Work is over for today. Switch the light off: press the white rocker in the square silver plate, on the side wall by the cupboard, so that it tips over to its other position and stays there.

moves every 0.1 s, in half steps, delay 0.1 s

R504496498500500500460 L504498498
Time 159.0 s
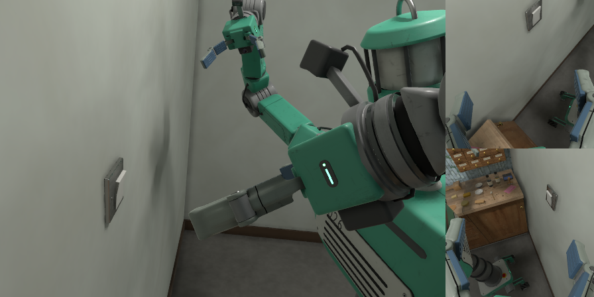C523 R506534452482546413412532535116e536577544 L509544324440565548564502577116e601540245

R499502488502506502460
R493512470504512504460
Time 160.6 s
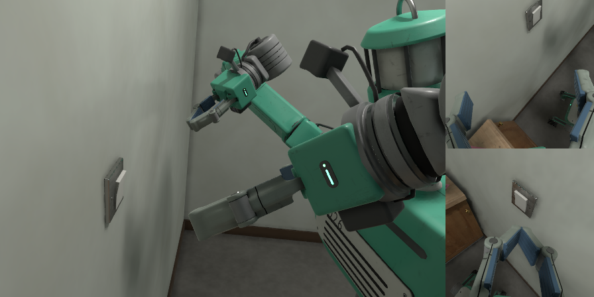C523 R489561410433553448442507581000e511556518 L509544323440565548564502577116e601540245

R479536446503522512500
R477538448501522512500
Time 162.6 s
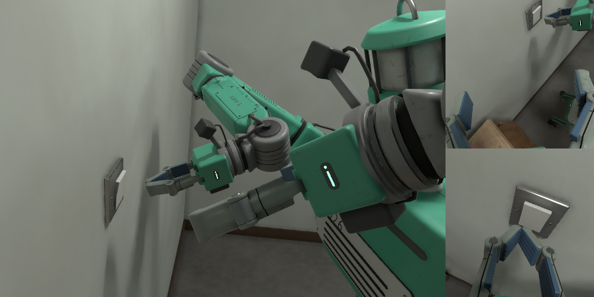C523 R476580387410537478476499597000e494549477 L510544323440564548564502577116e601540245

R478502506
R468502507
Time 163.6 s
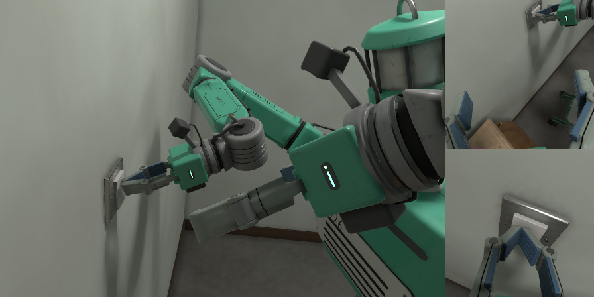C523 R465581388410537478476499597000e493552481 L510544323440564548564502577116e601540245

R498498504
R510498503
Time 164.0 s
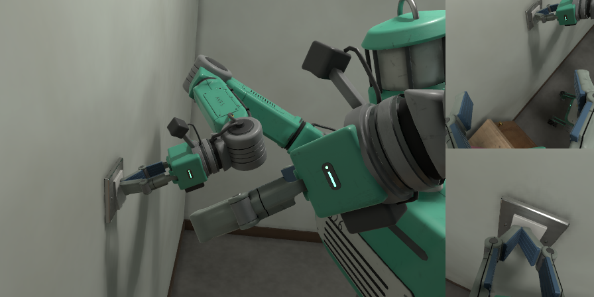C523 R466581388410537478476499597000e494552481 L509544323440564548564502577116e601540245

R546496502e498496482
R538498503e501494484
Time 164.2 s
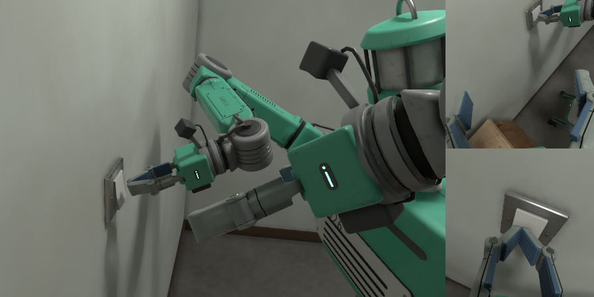C523 R469581388410536478476499597000e494551480 L509544323441565548564502577116e601540245

R528498502e501494488
Re499498492
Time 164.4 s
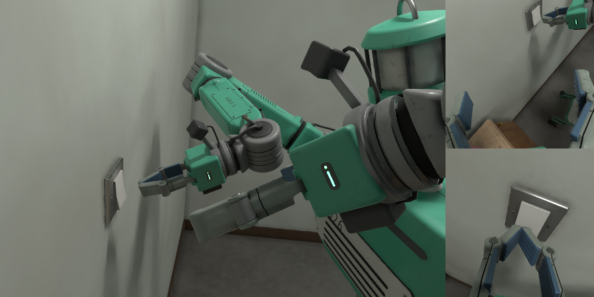C523 R474581388410537478476499597000e494550478 L510544323440564548564502577116e601540245

R506496503
hold
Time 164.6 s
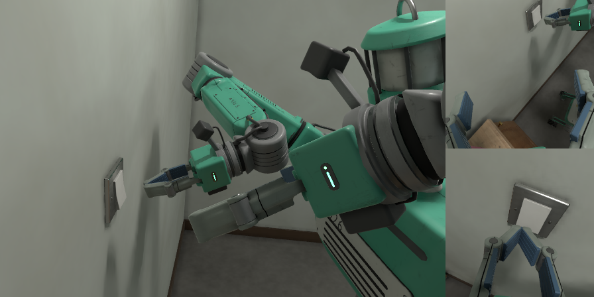C523 R475581387410537478476499597000e494550478 L510544323440564548564502577116e601540245

R502498504
R506498503500500500540
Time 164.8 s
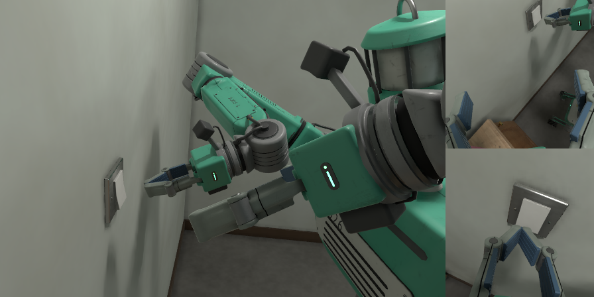C523 R475581388410537478476499597000e494550478 L510544323440564548564502577116e601540245

R528494502500500500540e513470489
R552490501500500500540e530438479
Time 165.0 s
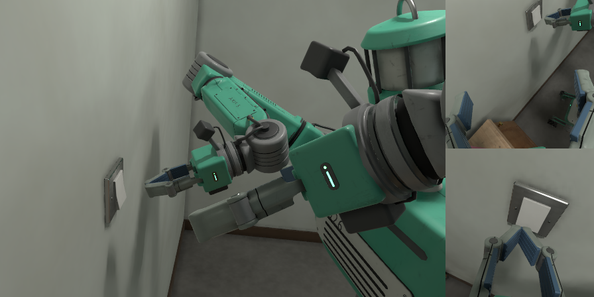C523 R476581388410537478476499597000e494550478 L509544323441565548564502577116e601540245

R566488502500500502540e542422472
R568488502500500500540e546426472
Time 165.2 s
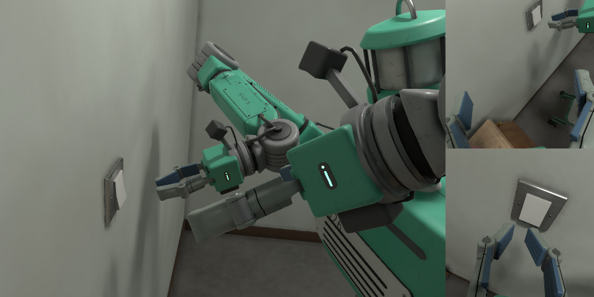C523 R483580388410536478476499597031e497543476 L509544323441565548564502577116e601540245

R554490501500500498540e536448477
R538492503500500498540e529464483
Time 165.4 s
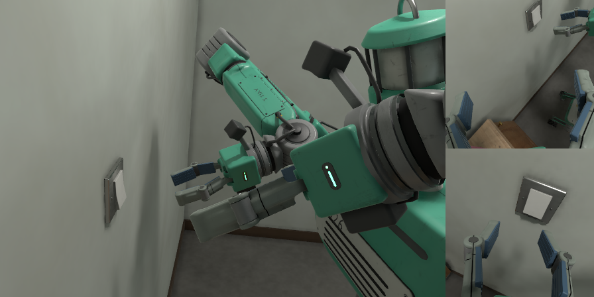C523 R491579387410536478475499597078e504533472 L510544323440564548564502577116e601540245

R520494504500500500538e517480490
hold
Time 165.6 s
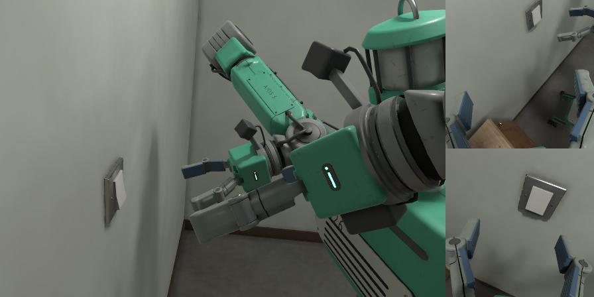C523 R493578387410536478476499597098e505531471 L510544323441564548564502577116e601540245

hold
hold
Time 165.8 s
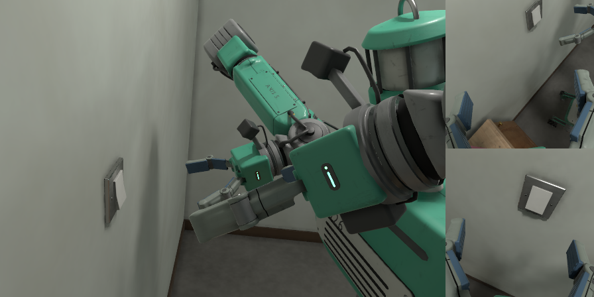C523 R493578388409536478476499597116e506530471 L510544323441565548564502577116e601540245

hold
hold
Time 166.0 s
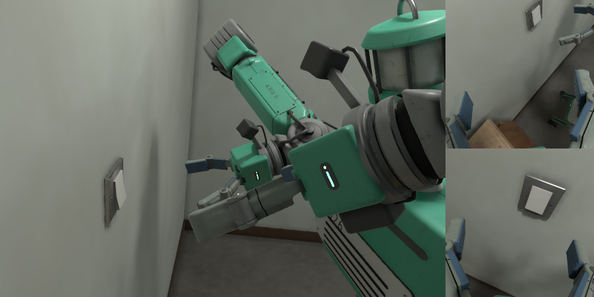C523 R493578388410536478476499597116e506530471 L509544323441565548564502577116e601540245

hold
hold
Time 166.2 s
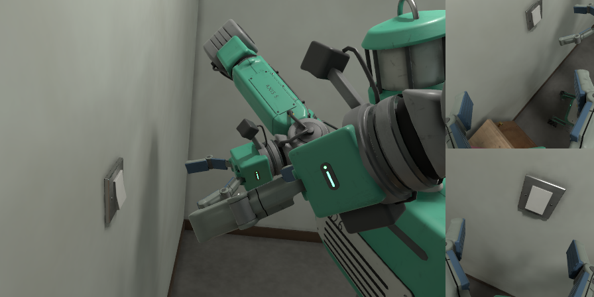C523 R493578388410536478476499597116e506530471 L510544323440564548564502577116e601540245

hold
hold
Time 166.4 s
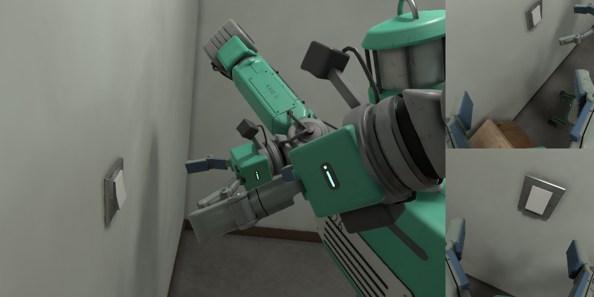C523 R493578388410536478476499597116e506530471 L510544323440564548564502577116e601540245

hold
hold
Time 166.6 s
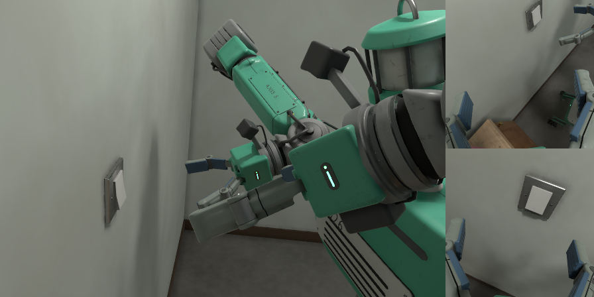C523 R493578388410536478476499597116e506530471 L510544323440564548564502577116e601540245

done
